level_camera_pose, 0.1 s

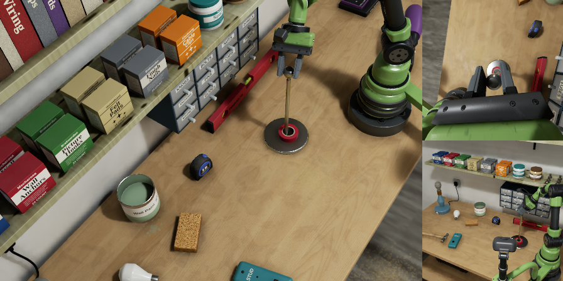R 117 896 889, -19 79 -59, -95 0 31, 29. Camera 1179, -7 79 61, 100 9 0
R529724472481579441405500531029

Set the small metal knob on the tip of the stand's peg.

R529726472481579441405500531022
